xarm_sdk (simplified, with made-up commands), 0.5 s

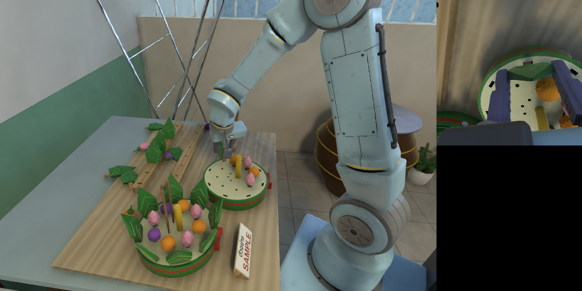R 482 -77 102, 22 -12 -97, -54 -84 -2, 42. Base. Camera 121 448 547, 47 -68 -56, -82 -57 1
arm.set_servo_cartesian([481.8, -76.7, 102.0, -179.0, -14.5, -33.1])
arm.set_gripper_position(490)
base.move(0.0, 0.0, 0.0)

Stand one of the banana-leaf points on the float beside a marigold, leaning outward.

arm.set_servo_cartesian([481.1, -76.9, 94.8, -178.8, -14.2, -33.3])
arm.set_gripper_position(436)
base.move(0.0, -0.1, 0.0)
